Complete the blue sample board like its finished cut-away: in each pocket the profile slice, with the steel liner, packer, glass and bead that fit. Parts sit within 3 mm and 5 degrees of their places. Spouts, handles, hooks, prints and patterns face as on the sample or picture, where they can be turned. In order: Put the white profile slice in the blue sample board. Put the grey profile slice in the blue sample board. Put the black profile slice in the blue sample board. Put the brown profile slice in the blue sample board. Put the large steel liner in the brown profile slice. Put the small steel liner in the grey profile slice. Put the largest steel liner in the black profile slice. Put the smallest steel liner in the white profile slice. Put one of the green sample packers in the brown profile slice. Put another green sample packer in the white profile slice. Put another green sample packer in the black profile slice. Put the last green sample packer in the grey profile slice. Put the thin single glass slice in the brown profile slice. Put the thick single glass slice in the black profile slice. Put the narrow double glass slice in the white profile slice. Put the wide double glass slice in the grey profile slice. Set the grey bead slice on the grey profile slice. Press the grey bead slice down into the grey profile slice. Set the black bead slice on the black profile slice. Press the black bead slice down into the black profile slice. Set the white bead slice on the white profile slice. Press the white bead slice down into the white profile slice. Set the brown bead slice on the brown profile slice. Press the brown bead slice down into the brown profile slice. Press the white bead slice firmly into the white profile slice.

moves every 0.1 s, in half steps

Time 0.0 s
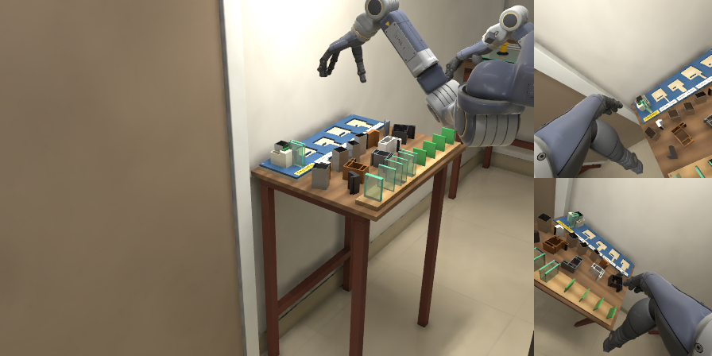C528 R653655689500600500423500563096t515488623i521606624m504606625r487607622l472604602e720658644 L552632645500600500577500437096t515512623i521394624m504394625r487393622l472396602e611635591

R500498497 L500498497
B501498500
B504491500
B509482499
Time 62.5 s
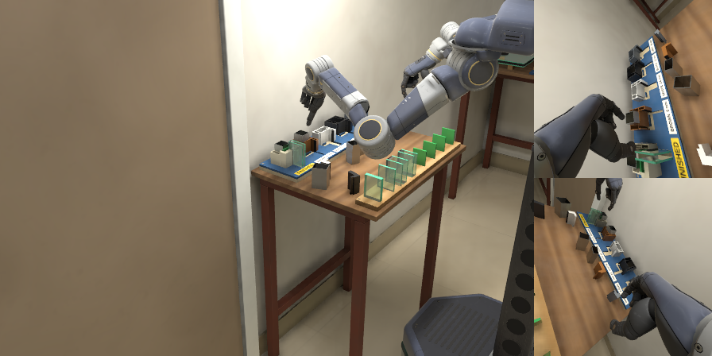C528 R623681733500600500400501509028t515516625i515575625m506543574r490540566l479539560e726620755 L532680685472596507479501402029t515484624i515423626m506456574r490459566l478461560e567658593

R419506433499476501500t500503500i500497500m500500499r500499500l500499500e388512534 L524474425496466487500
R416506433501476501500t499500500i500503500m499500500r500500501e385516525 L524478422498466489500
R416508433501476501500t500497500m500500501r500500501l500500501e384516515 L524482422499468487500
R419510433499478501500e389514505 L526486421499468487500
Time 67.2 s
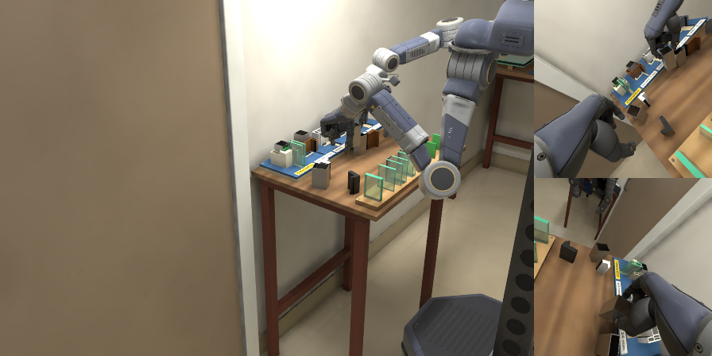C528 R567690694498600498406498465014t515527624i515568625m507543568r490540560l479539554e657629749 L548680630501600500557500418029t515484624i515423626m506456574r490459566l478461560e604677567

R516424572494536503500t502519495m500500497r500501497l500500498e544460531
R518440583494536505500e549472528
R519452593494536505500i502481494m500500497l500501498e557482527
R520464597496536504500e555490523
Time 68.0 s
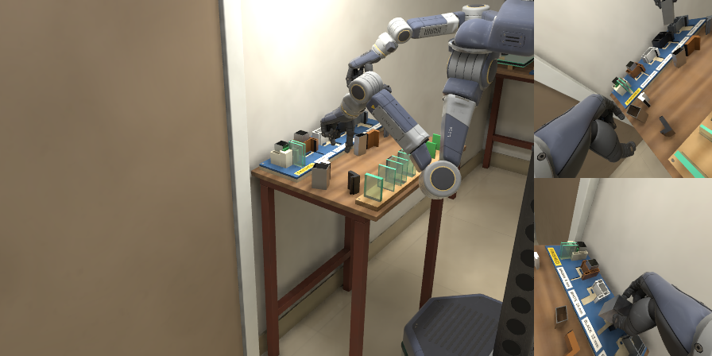C528 R574672734489599494402490519014t515527624i515567625m507545563r490542557l478540551e680622759 L548680630501600500557500418029t515484624i515423626m506456574r490459566l478461560e604677567

R520506603498536507500e538510506
R520514600498536507500r500502499l500501500e539516505
R520528597498536507500e528524502
R519542590500536506500e520534498
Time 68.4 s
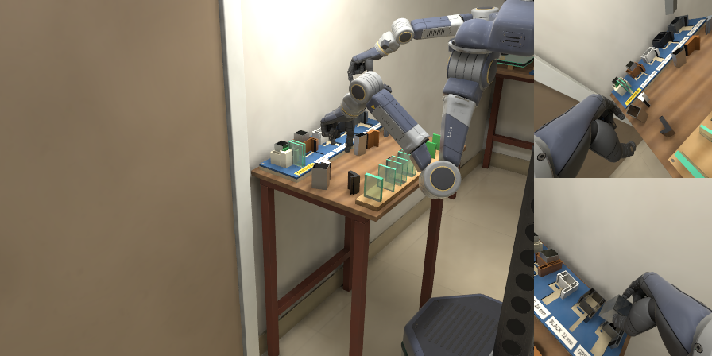C528 R578676756482598496412486545015t515527624i515567625m507545562r490543556l478542551e688625760 L549680630501600500557500418029t515484624i515423626m506456574r490459566l478461560e604677567

R516550575500532506500e513536496
R511550549500526506500
R506542524501518504500
R502528509503512503500
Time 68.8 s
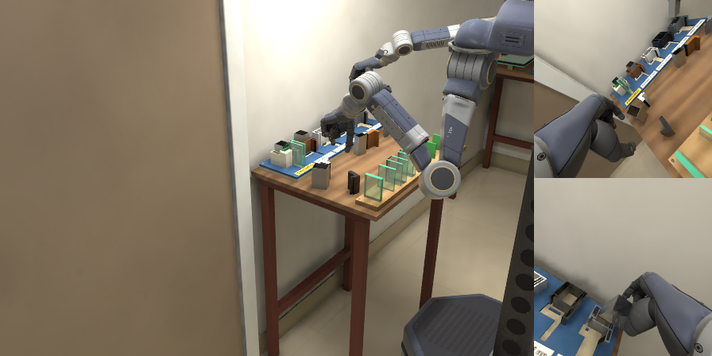C528 R580686768478598499423483562015t515527624i515567625m507545562r490543555l478542551e690633759 L549680631501600500557500418029t515484624i515423626m506456574r490459566l478461560e604678567

R501514501501506501500
hold
hold
hold
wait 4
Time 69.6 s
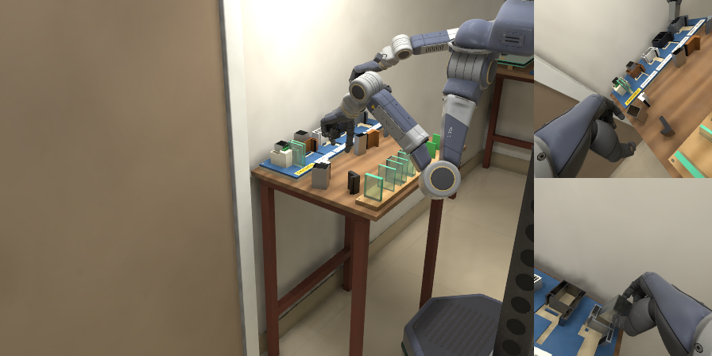C528 R580688769478597500425483564015t515527624i515567625m507545562r490543555l478542551e690635758 L549680630501600500557500418029t515484624i515423626m506456574r490459566l478461560e604677567

R503498497
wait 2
R501498499
hold
R501500499
R501508499
R500516497497500500500
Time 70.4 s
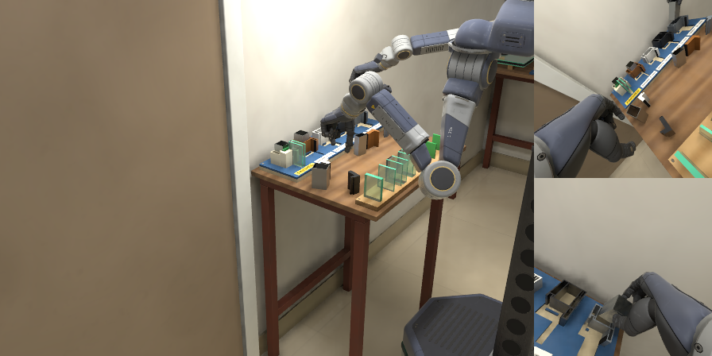C528 R580689768478597500425483564015t515527624i515567625m507545562r490543555l478542551e690636758 L549680630501600500557500418029t515484624i515423626m506456574r490459566l478461560e604677567

R500516497
R503512500
R505506503
R507502505503500497500
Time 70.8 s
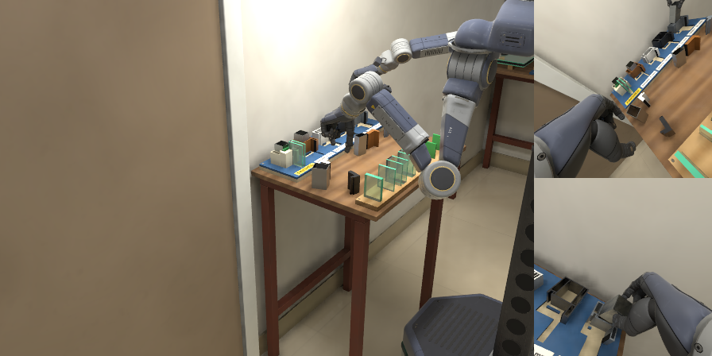C528 R580692769478598499425484564015t515527624i515567625m507545562r490543555l478542551e690638758 L548680630501600500557500418029t515484624i515423626m506456574r490459566l478461560e604677567

R500500494512500489500t501519494e474484501
R491500484521502481500
R492498483515502487500
R499498487
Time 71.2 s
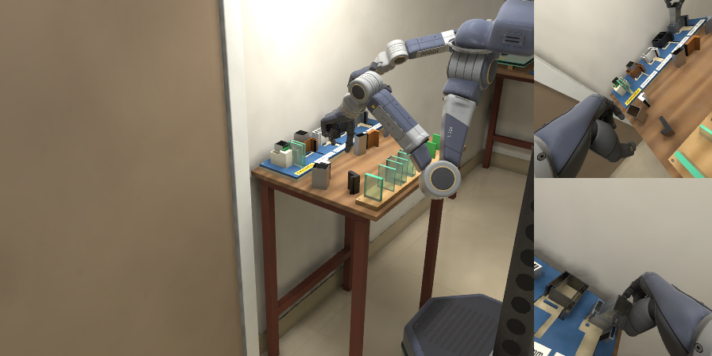C528 R579693767487599509424484563015t515527624i515567625m507545562r490543555l478542551e684635758 L548680630501600500557500418029t515484624i515423626m506456574r490459566l478461560e604677567

R500500497496500493500
R494500505489500485500
R491500511485500484500
R488502508485500484500
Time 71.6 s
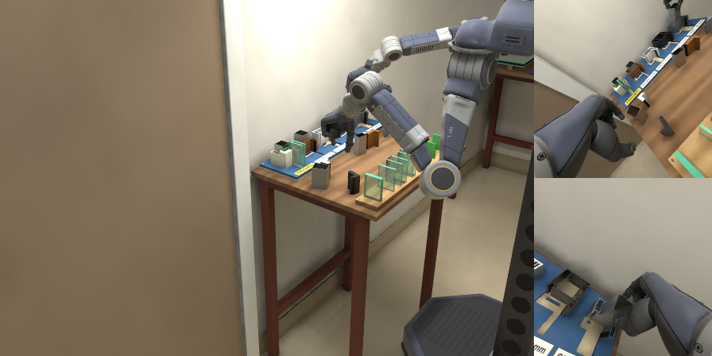C528 R578693768496600503423495564015t515527624i515568625m507545562r490543555l478542551e679632757 L549680630501600500557500418029t515484624i515423626m506456574r490459566l478461560e604677567

R493508504491500490500e473492494
R499516501e486500496
R501530501 L504498499
R503538500
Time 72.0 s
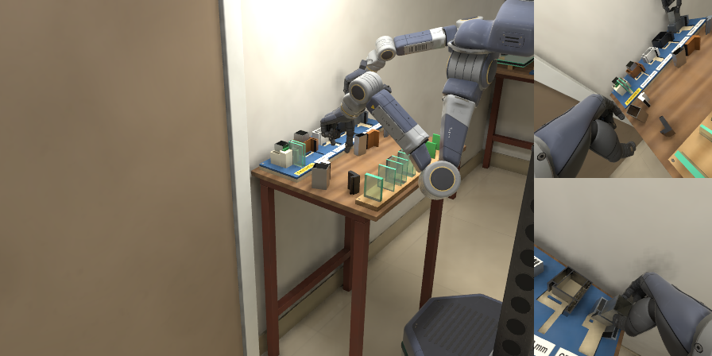C528 R577698768501600498423502564015t515527624i515568625m507545562r490543555l478542551e675633756 L549680630501600500557500418029t515484624i515423626m506456574r490459566l478461560e604678567

R501534499
R501526499
R501516499
R501510499
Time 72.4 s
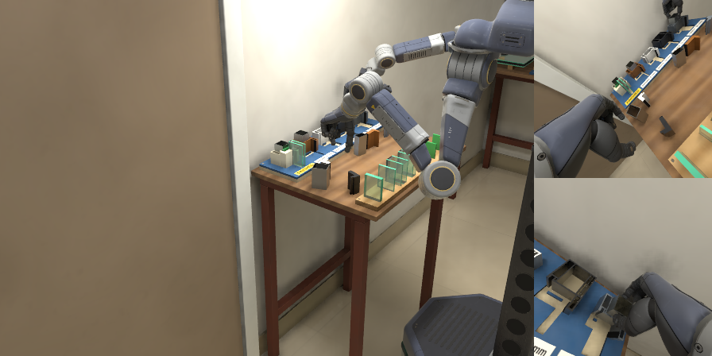C528 R577704768501600498423501564015t514527624i515568625m507545562r490543555l478542551e675636755 L549680631501600500557500418029t515484624i515423626m506456574r490459566l478461560e604678567

hold
hold
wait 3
Rt501510498i502490498
Rt499500500i500499500
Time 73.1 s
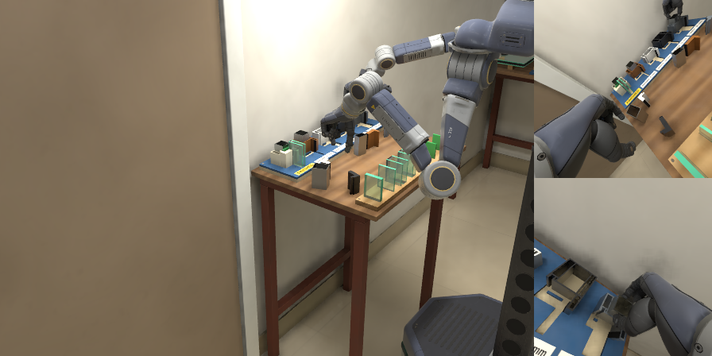C528 R577704768500600499423501564015t514526624i515568625m507545562r490543555l478542551e675637755 L549680630501600500557500418029t515484624i515423626m506456574r490459566l478461560e604678567

Rt500498500i500502500
Rt500498500i500503500
Rt500497500i500504500
Rt501495500i500505500m500499503r500499502l500499501
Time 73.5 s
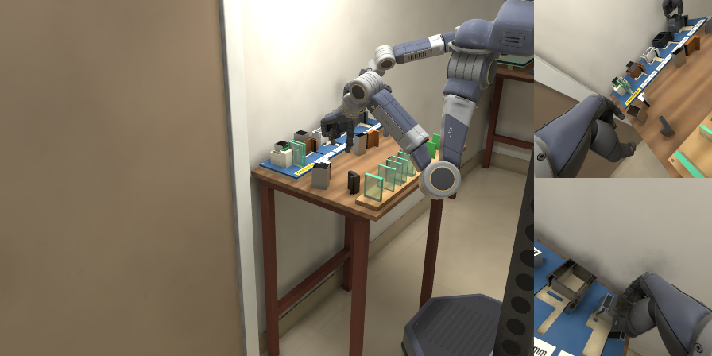C528 R577705768500600499423501564019t514523624i515571626m507546562r490543555l478542551e675637755 L549680630501600500557500418029t515484624i515423626m506456574r490459566l478461560e604678567

Rm500498507r500496504l501497503
Rm500498507r500499505l500499504
R503494500m500499507r500497505l501498504 L501498501t500504500i500496500
R504474499m500500505r500500506l501499506 L492500512501492501500t500507500i500493500
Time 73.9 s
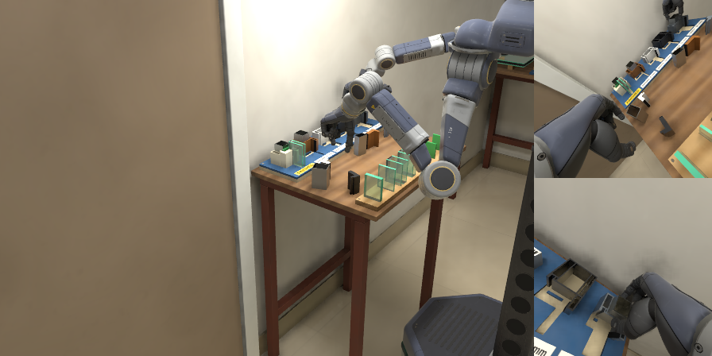C528 R577704768500600499423501564024t515519624i515574625m507543570r490541560l478540555e675636755 L549680631501600500557500418030t515484624i515422626m506456574r490459566l478461560e604677567

R509452498500498500500e508472509 L483504526501482501500
R529436496500496500500m500500502r500501503e533466516 L475510541500472500500
R557432495500494500500r500500502e558466520 L469516549500464500500
R580442493500492500500e580470520 L467526551499462501500
